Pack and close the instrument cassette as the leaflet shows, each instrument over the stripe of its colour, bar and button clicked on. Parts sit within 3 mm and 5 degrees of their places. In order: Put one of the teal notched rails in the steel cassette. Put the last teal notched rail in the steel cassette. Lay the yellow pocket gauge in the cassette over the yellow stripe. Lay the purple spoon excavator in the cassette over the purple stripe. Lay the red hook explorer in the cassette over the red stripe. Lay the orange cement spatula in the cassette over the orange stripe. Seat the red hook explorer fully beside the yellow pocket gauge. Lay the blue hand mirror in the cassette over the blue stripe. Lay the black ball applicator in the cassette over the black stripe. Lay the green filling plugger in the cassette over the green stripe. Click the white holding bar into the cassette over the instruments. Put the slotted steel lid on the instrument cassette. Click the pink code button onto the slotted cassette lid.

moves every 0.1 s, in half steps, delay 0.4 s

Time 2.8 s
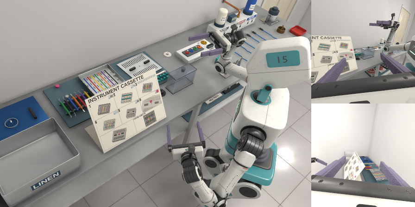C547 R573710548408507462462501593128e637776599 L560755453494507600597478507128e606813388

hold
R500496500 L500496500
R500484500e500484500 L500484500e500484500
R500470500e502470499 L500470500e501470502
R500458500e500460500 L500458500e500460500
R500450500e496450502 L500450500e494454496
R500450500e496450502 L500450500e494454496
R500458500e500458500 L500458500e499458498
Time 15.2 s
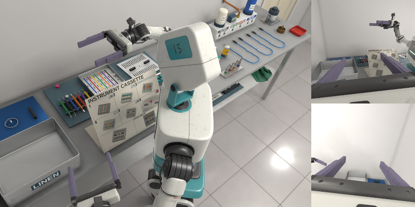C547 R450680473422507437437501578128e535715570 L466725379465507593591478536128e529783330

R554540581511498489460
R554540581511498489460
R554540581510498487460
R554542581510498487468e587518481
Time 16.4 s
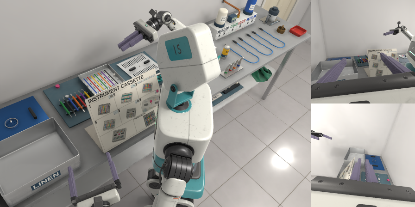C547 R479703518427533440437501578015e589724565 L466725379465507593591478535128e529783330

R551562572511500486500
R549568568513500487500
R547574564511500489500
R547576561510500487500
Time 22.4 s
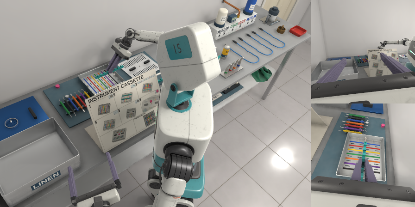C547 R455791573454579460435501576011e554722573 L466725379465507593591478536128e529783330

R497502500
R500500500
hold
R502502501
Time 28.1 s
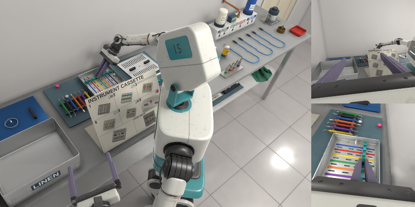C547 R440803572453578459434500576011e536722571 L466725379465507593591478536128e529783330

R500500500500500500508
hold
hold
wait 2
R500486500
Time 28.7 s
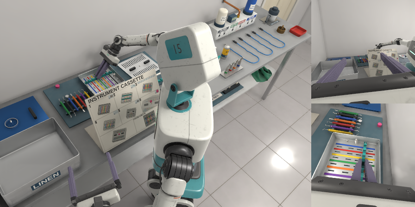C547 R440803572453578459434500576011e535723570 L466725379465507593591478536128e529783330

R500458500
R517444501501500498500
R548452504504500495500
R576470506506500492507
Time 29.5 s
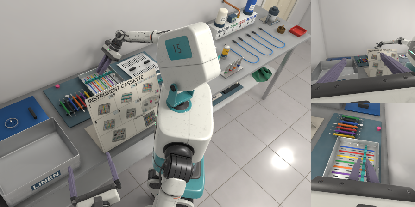C547 R445793572454580461435500576019e543720572 L466725379465507593591478536128e529783330

R602502508508500486500
R604504506507500488500
R605504507508500486500
R604502509510500487500e566522473
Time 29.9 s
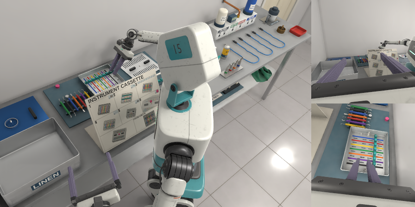C547 R467792574460586467435499576026e564724572 L466725379465507593591478535128e529783330

R602502508510498487500e564522469
R602502508507498488500e564514466
R604502509507500488500e560504465
R604502509510500487500e562506459
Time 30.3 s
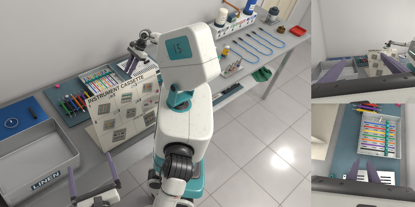C547 R489792576468591474436499577026e581731568 L466725379465507593591478536128e529783330

R602502508510500487500e557502458
R598506507508500486500e552498459
R592514508507500488500e546496460
R568522507506500492500e537498465
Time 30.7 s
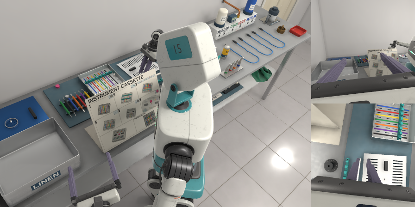C547 R512793578476595480436500577026e596735560 L466725379465507593591478536128e529783330

R536524502504500495500e516502482
R512520501
R502510501
hold
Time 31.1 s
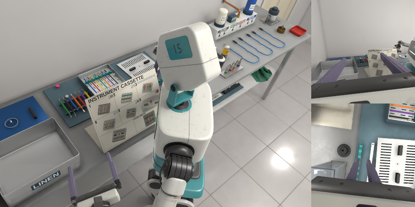C547 R532793580483598487436500577026e609735550 L466725379465507593591478536128e529783330

hold
R498512499
R498522499500500497500
R498526499
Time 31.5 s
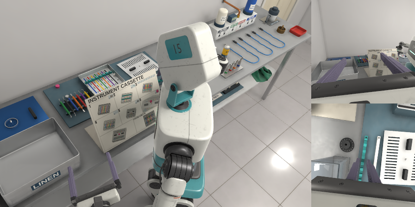C547 R539798581486598489436500577026e611736547 L466725379465507593591478536128e529783330

R500526500
R501522498
R500514500
R500508500
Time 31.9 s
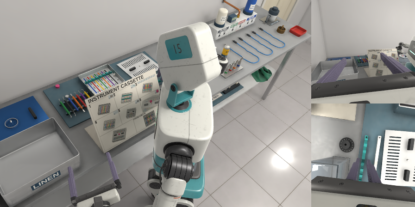C547 R539800580487599489436501577026e611736548 L466725379465507593591478536128e529783330

hold
hold
R500500500500500500474
hold
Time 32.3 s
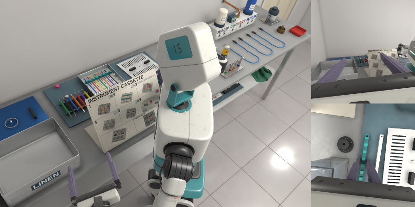C547 R539805580488599489436501577026e611736548 L466725379465507593591478536128e529783330

hold
hold
hold
hold
R500470500e501502498
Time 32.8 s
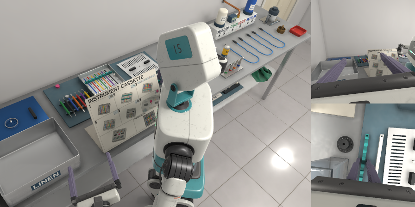C547 R539805580488599489436501577016e611736548 L466725379465507593591478536128e529783330

R496442499e498498503
R475438493
R450450487
R425472480
R408490475e442494549
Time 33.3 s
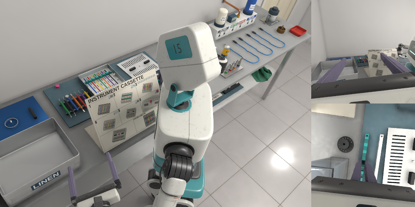C547 R539803580487599489436501577011e611736548 L466725379465507593591478536128e529783330

R402498473e435498549
R401500475500498503500
R401500475
R403500476
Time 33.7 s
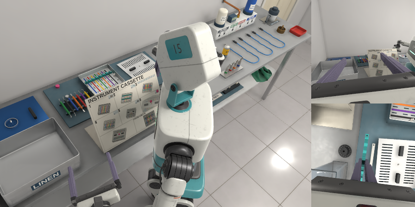C547 R531793578488599489436501577011e605733554 L466725379465507593591478536128e529783330

R403500476
R401500475
R401498475
R403500476
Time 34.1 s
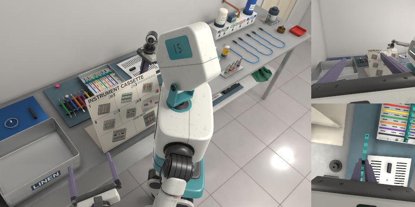C547 R510792573488599489435501576011e589730565 L466725379465507593591478536128e529783330

R403500476
R404500474
R404500474
R413504479e416482488
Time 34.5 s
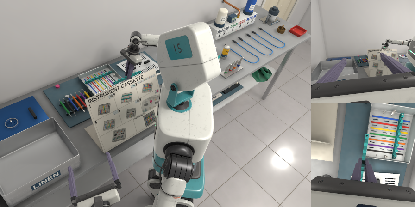C547 R485792566488599488435501576011e568724572 L466725379465507593591478536128e529783330

R441510485e440484489
R470512493
R490508497500498503500
hold
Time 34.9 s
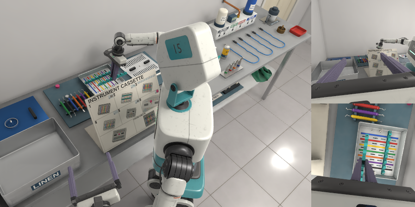C547 R463793561488599488435501576011e547720573 L466725379465507593591478536128e529783330

hold
hold
R500514500501500498500
R500528500
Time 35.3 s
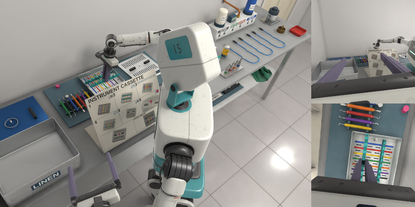C547 R455795558487598488435500576011e538718571 L466725379465507593591478536128e529783330

R500528500
R500518500
R500510500
R500502500
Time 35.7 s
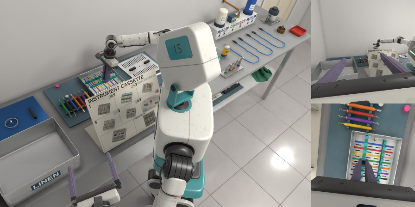C547 R455797558487599489434500576011e538718571 L466725379465507593591478536128e529783330

hold
hold
R500500500500502500500
R500502500
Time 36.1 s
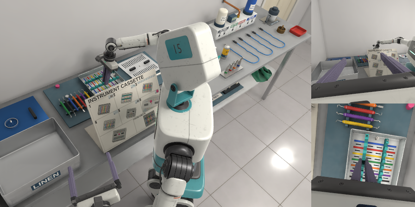C547 R455801558487599489434500576011e537719571 L466725379465507593591478536128e529783330

R500506500
R500508500
R500510500
R500514500
R500514500
R500512500
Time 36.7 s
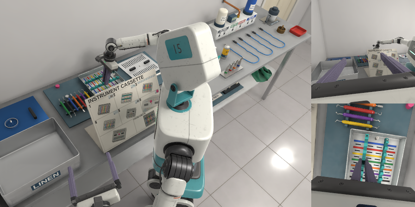C547 R455801558487599489435500576011e537719571 L466725379465507593591478536128e529783330

hold
hold
hold
R500500500500500500510
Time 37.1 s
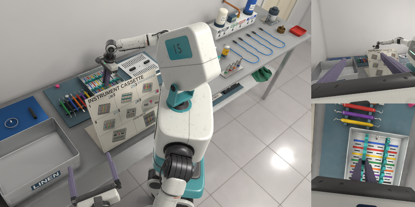C547 R455804558487599489435500576011e536720571 L466725379465507593591478536128e529783330

R500500500500500500508
hold
hold
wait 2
R500484500
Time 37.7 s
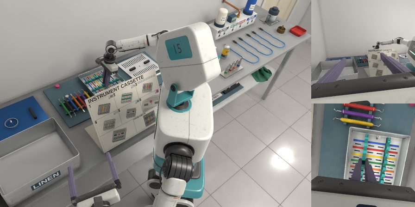C547 R455805558487599489435500576011e536720571 L466725379465507593591478536128e529783330

R500456500
R495444496499508502500
R491454488498520503500
R485472483498528503495
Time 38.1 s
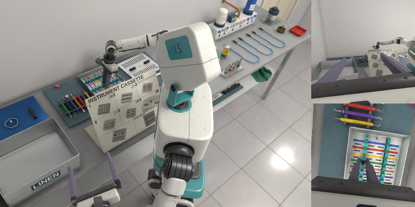C547 R455804558487599489435500576019e536720571 L466725379465507593591478536128e529783330

R480486480496534505500
R478494476496538505500
R480498477498538506500
R481498478497538508500
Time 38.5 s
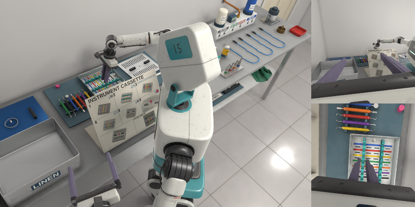C547 R453794557484598489443500582019e538718571 L466725379465507593591478536128e529783330

R481498478497538508500
R481500478500538507500
R481500478500536507500e488490496
R481500478500538507500
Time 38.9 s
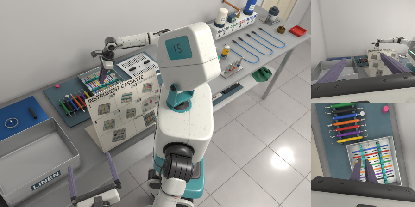C547 R449793552479597492465500594014e537718571 L466725379465507593591478536128e529783330

R481498478500538507500
R483500477500538507500
R481500478502538507500
R484500478502538507500
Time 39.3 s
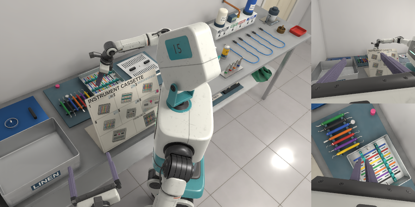C547 R445792547471596499497500600014e535717570 L466725379465507593591478536128e529783330

R484498478502538507500
R483498477502538507500
R483500477502538507500
R484502478505538506500
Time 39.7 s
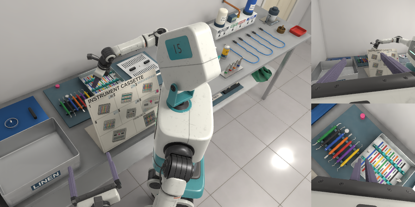C547 R441792542467594508522500598014e530716569 L466725379465507593591478536128e529783330

R484502478505538506500
R484506478504538505500
R486512482504536505500e448496466
R491516486504530505500
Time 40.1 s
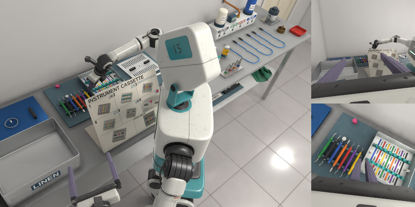C547 R437792537467592521552500585014e522715565 L466725379465507593591478536128e529783330

R494516491503518502500
R498514496502508501500
hold
R500502500
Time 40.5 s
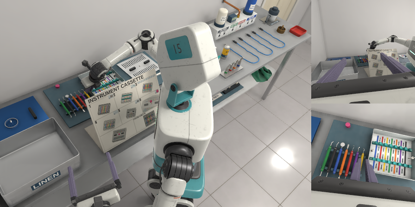C547 R434794532470590533574500568014e510715558 L466725379465507593591478536128e529783330

hold
hold
R501512498500498500500
R504522495
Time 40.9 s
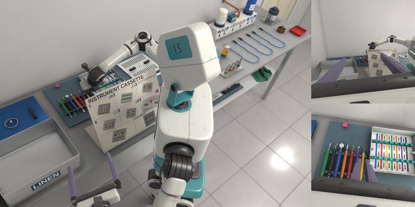C547 R433796531471589535578500563014e506715556 L466725379465507593591478536128e529783330

R502526497500498500500
R501526498
R500520500
R500514500
R500508500
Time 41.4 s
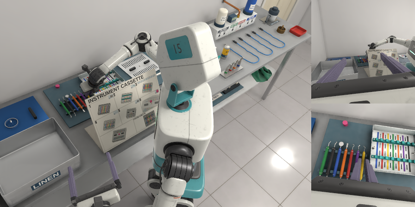C547 R434800531471589535577500564014e506717555 L466725379465507593591478536128e529783330

hold
hold
R500500500500500500494
hold
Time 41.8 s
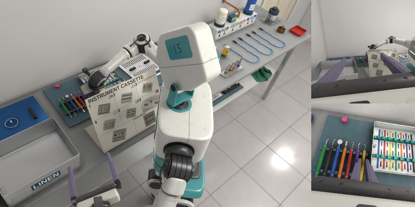C547 R434804531471589535577500564014e506719555 L466725379465507593591478536128e529783330

hold
R500498500500500500497
hold
hold
hold
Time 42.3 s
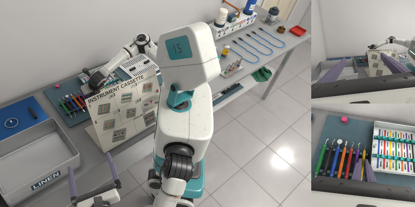C547 R434804531471589535577500564010e506719555 L466725379465507593591478536128e529783330

R500472500
R501444506
R508444532
R516460565e552480534
R522478590500498500500
R523494601
R523502601
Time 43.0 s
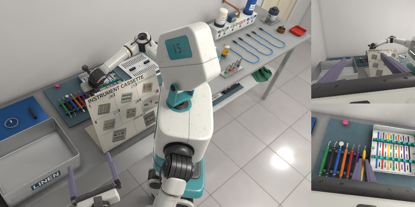C547 R434798531471589535577500564010e507716556 L466725379465507593591478536128e529783330

R522508593
R515514562
R507518530
R501512511
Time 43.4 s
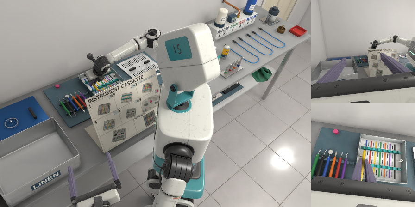C547 R438792549470589535576500565010e520715564 L466725379465507593591478535128e529783330

hold
hold
hold
R500512500500498500500
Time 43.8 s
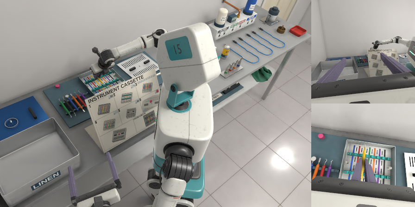C547 R442795563470589535576500565010e529718568 L466725379465507593591478536128e529783330

R501524498
R503528500
R500526500e494500498
R500522500498500499500
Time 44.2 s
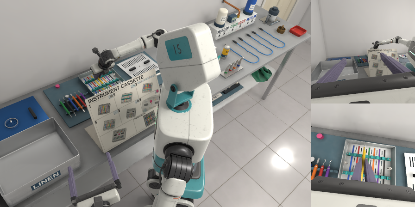C547 R441795564470589535576500565010e529718568 L466725379465507593591478536128e529783330

R498514499498500499504
R500508500500500500500
R500498500
R500472500
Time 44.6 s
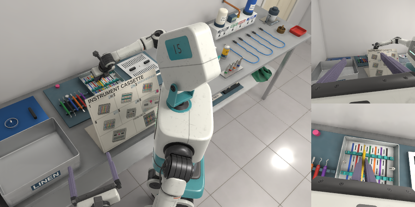C547 R442801564470589535576500566010e528719568 L466725379465507593591478536128e529783330

R498446496
R490448470
R481464443
R471482423500502500500e442484473
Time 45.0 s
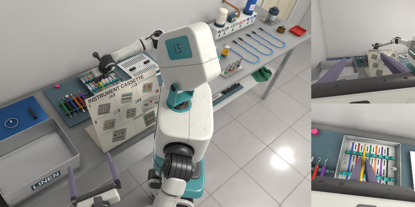C547 R442803564471589534575500566014e528719568 L466725379465507593591478536128e529783330

R470494414e431486465
R471500410e434488462
R471502410500502500500
R472508418
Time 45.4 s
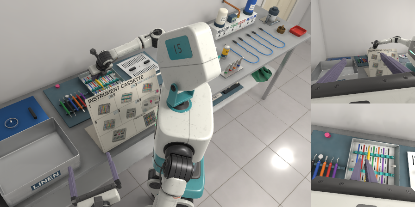C547 R439793557470589534575500566014e525716567 L466725379465507593591478536128e529783330

R475514428
R485520453
R493520480500500500500
R498514496
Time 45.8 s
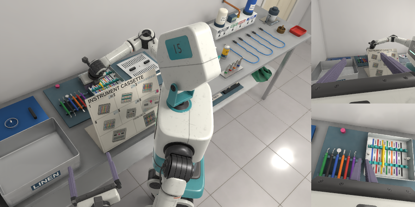C547 R432792535471589535577500564014e511714558 L466725379465507593591478536128e529783330

hold
hold
hold
R498510499
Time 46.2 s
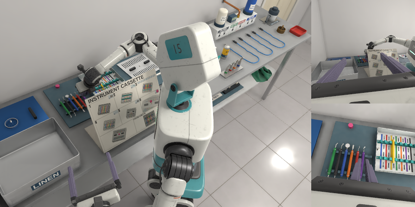C547 R429796527471589535577499564014e502715552 L466725379465507593591478536128e529783330

R498522499499500502500
R498528499
R500524500
R500520500
R500514500
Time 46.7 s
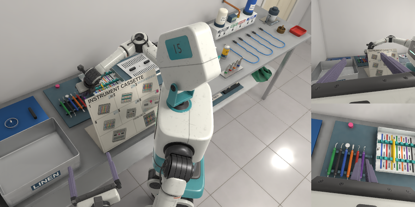C547 R429797527471589535577500564014e502716552 L466725379465507593591478536128e529783330

hold
R500502500
R500502500500500500494
hold
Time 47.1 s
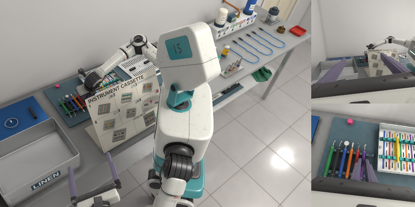C547 R429802527471589535577500564014e501719551 L466725379465507593591478536128e529783330

R500500500
hold
hold
hold
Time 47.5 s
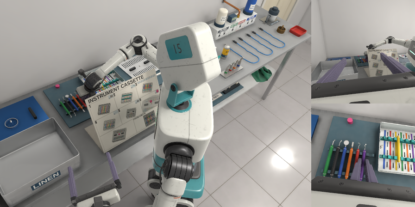C547 R429804527471589535577500564014e501719551 L466725379465507593591478536128e529783330

hold
R500500500500500500497
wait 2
R500470500
R502444504e513470510
R515442529
R532458557
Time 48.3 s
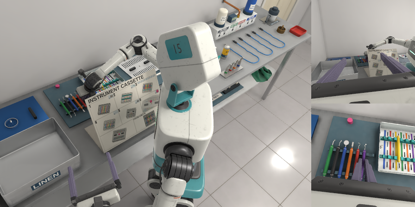C547 R429804527471589535577500564010e501719551 L466725379465507593591478536128e529783330

R543478578
R549494590500498500500
R551500592
R551502592
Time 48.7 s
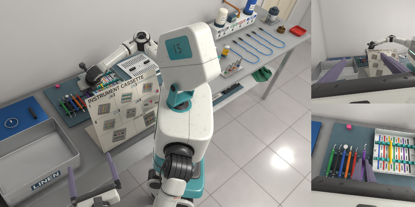C547 R431793531470589535577501564010e505715554 L466725379465507593591478536128e529783330

R551502592501500498500
R551502592
R549502588
R544506581
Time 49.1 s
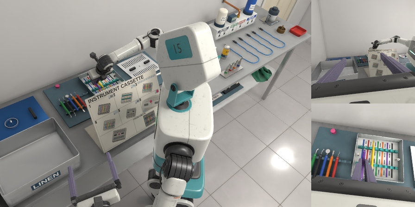C547 R442792550470589534576501565010e522716565 L466725379465507593591478535128e529783330

R529514555501498498500
R515518527
R506512509
hold
